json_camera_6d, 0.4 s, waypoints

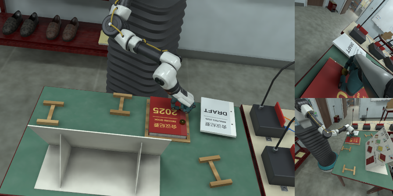R 146 56 1429, -12 74 67, 99 11 6, 9, tips 18 30 106, 18 65 107, 6 44 70, -10 40 62, -21 40 55. Base. Camera 991, 11 -74 -66
{"arm": {"position": [0.146, 0.056, 1.429], "rotation": [0.022, -0.668, 0.744, 0.992, 0.106, 0.065], "gripper": 0.009, "thumb": [0.018, 0.030, 0.106], "index": [0.018, 0.065, 0.107], "middle": [0.006, 0.044, 0.070], "ring": [-0.010, 0.040, 0.062], "little": [-0.021, 0.040, 0.055]}, "base": [0.000, 0.000, 0.000]}

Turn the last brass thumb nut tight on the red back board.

{"arm": {"position": [0.144, 0.056, 1.429], "rotation": [0.642, -0.456, 0.616, 0.758, 0.495, -0.425], "gripper": 0.000, "thumb": [0.018, 0.034, 0.105], "index": [0.019, 0.060, 0.105], "middle": [0.006, 0.044, 0.065], "ring": [-0.010, 0.041, 0.057], "little": [-0.021, 0.041, 0.052]}, "base": [0.000, 0.000, 0.000]}
